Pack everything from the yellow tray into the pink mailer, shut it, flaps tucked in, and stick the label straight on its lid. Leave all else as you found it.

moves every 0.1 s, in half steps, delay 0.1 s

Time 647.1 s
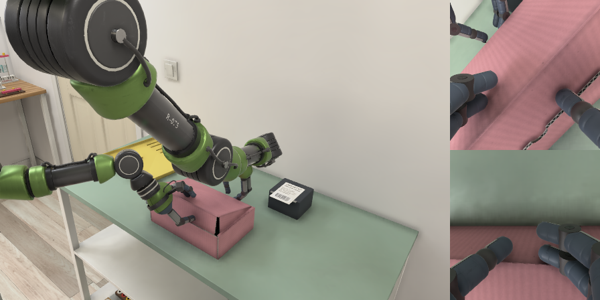C526 R508666501484598512578520441022t500480645i512519647m488519647e488586414 L475656467563559550513556418055t500536645i512468646m488459646e356609424

L494502492483510504500t500504501i500494501m500502501
L489502488472518508500t500508500i500490500m500497500
L486498491467522512500t500508500i500489500m500496500
R501496496501498498500t500501500i500499500m500499500 L486500491468524510500m500496500
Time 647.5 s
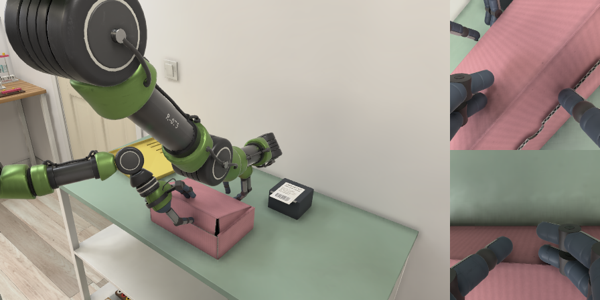C526 R508666501484598512578520441022t500480645i512519647m488519647e488586414 L474656466564566540506547412066t500542646i512461647m488456647e359610424

R510482498502490491500 L488510493475518508500m500499500
R521472499504478480500m500499500 L488522493483512504500
R534470497506464468500 L489532491490506502500t500501500
R542478493506452458500 L491538492m500502500
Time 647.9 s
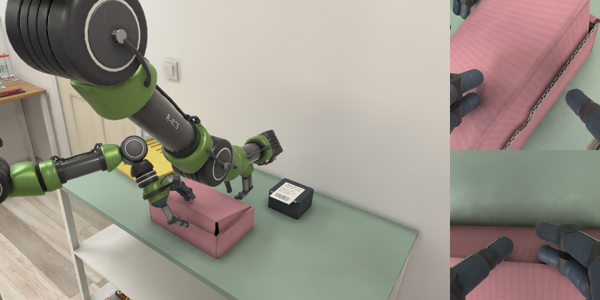C526 R511663501490599512584515448020t500481645i512518647m488518647e488586413 L473658464564573524495535407075t500546646i512455647m488452647e362610425

R546482489507446451500 L492538494m500503500
R546486489508444450500 L494534495m500504500
R547486487507444448500 L495526496
R547486487507444448500 L498518496m500505500
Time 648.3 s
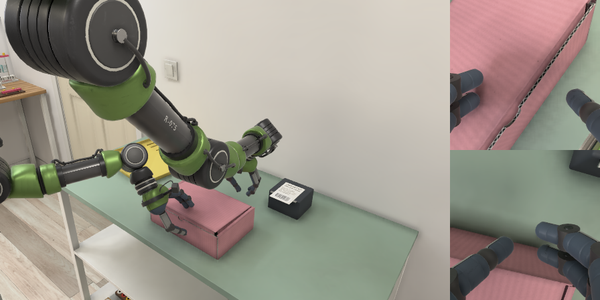C526 R519660500514597518597491477020t500481645i512518647m488518647e486589412 L472664463564573522494534406076t500546646i512455647m488452646e362610424

R547486487507444448500
R547486487505444450500 L499492502497498500500t500495500i500505500m500506500
R547488487505442450500 L498462509494494501500
R547488487505442450500 L498444527483484502500i500505500m500505500
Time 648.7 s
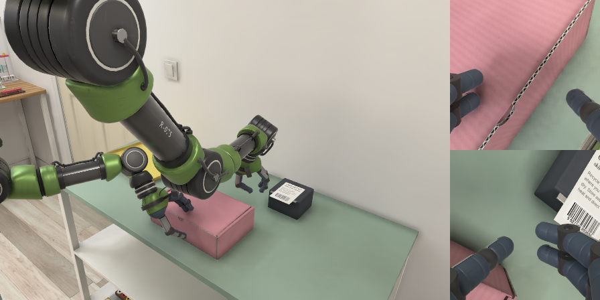C526 R529658498535589530592461510020t500481645i512518647m488518647e483593407 L471665463564574522494533406071t500545646i512457647m488455646e362610424

R548488486505442450500 L497446554467470502500t500495500i500505500m500505500
R548488486505444450500 L493460580453458503500t500495500i500505500m500505500
R550490487505444450500 L493470596445450504500t500495500i500505500m500505500
R546490489506448453500 L491474602442446504500t500495500i500505500m500505500
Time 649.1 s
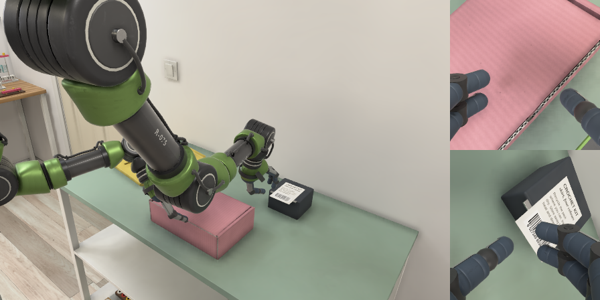C526 R538655496546575547567436536020t500481645i512518647m488518647e480597401 L471657473559579518512514402060t500539646i512463647m488461646e369610428

R540492489506454458500 L491474602442446504500t500495500i500505500m500505500
R529492490504466470500 L489474600443446502500t500495500i500505500m500505500
R515494494 L491474599445448504500t500495500i500505500m500505500
R505498497501494493500 L490476593448450503500t500495500i500505500m500505500
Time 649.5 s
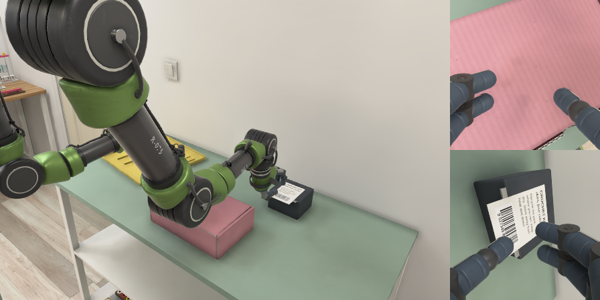C526 R545654495547563562540422549020t500481645i512518647m488518647e479600396 L469653491553585507543480412049t500533646i512468647m488466646e377609438

L492480582455458504500t500495500i500505500m500505500
R498498499 L493484559466468503500t500494500i500505500m500505500
L494490532482482500500t500494500i500505500m500505500
Lt500494500i500505500m500505500
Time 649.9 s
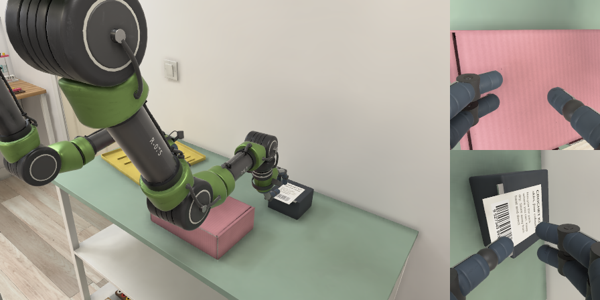C526 R545654495548562562538421549020t500481645i512518647m488518647e478600396 L468650504551586497563461433038t500527646i512473647m488471647e381608446

Lt500494500i500505500m500505500
L500498497t500494500i500505500m500505500
Lt500494500i500505500m500505500
Lt500494500i500505500m500505500
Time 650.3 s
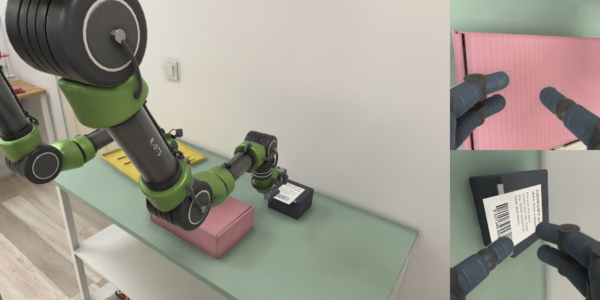C526 R545654495548562562538421549020t500481645i512518647m488518647e478600396 L468649505551586496564459435025t500520646i512479647m488477646e381608446

Lt500494500i500505500m500505500
R500500500 L501500498t500494500i500505500m500505500
Lt500494500i500505500m500505500
Lt500494500i500505500m500505500
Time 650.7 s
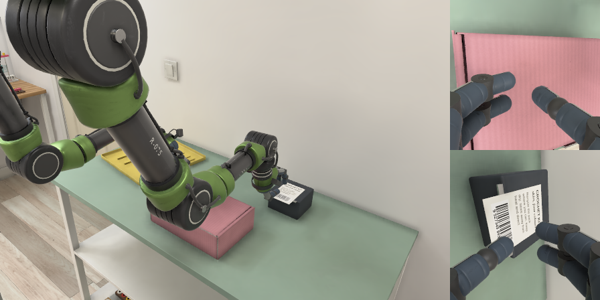C526 R545654495548562562538421549020t500481645i512518647m488518647e478600396 L468650505551586496564459435013t500513646i512484647m488482647e381608446

L500500497t500494500i500505500m500505500
Lt500494500i500505500m500505500
Lt500496500i500505500m500505500
R498500499 Li500506500m500505500
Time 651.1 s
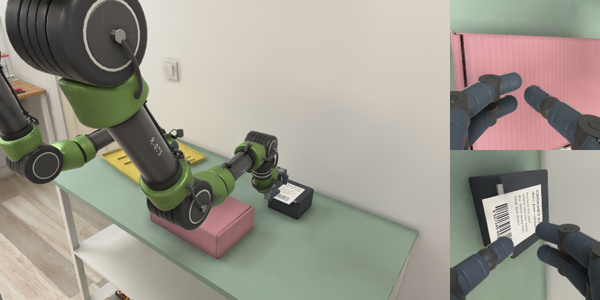C526 R545654495548562562538421549020t500481645i512518647m488518647e478600396 L468650505551586497564459435000t500506646i512490647m488488647e381608446

R498516499 Li500505500m500505500
R498536499 Lm500505500
R498548499 Lt500498499i500502499m500501499
R498548499 Lt500494497i500506498m500504498
